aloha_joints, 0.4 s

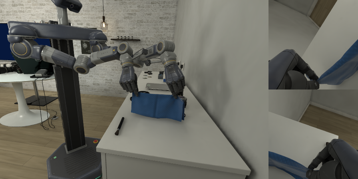R joints -64 76 42 40 -71 -85 91, 558 207 125, 19 32 -93, 65 -75 -12, 0, tips 15 40 125, 16 54 126, 6 45 63, -10 43 56, -22 42 51. L joints 37 81 -61 51 68 -70 -48, 697 328 137, 19 34 -92, -68 72 13, 0, tips 12 -40 126, 16 -53 126, 6 -45 63, -10 -43 56, -22 -42 51. Torso joints 548. Camera 1041 -164 346, -77 56 -31, 58 81 3
[0.645, 1.407, -1.059, 0.885, 1.195, -1.222, -0.840, 0.00, 0.012, -0.040, 0.126, 0.016, -0.053, 0.126, 0.006, -0.045, 0.063, -0.010, -0.043, 0.056, -0.022, -0.042, 0.051, -1.114, 1.323, 0.732, 0.702, -1.247, -1.488, 1.594, 0.00, 0.015, 0.040, 0.125, 0.016, 0.054, 0.126, 0.006, 0.045, 0.063, -0.010, 0.043, 0.056, -0.022, 0.042, 0.051, 0.548]

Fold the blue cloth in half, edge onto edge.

[0.673, 1.400, -1.061, 0.903, 1.194, -1.248, -0.860, 0.00, 0.016, -0.055, 0.121, 0.018, -0.039, 0.121, 0.006, -0.045, 0.063, -0.010, -0.043, 0.056, -0.021, -0.042, 0.051, -1.131, 1.323, 0.741, 0.697, -1.230, -1.491, 1.620, 0.00, 0.016, 0.053, 0.121, 0.018, 0.040, 0.121, 0.006, 0.045, 0.063, -0.011, 0.043, 0.055, -0.021, 0.041, 0.052, 0.548]
